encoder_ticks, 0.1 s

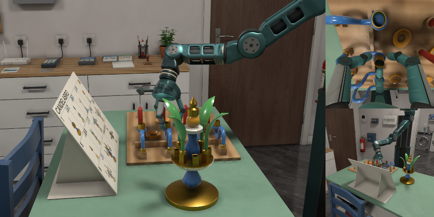R joints 54 45 43 40 -80 97, 458 -396 94, 0 -1 -100, -91 -42 0, 43, tips 0 -30 152, 26 15 152, -25 15 152. Torso joints 833. Base. Camera 1269 541 571, -61 -72 -32, -76 65 -1
2657,2560,2532,2498,1136,3155,43,0,-30,152,26,15,152,-25,15,152,833,0,0,2048

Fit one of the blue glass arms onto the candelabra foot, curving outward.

2657,2563,2515,2500,1147,3144,43,0,-30,153,26,15,153,-25,15,152,833,0,0,2048
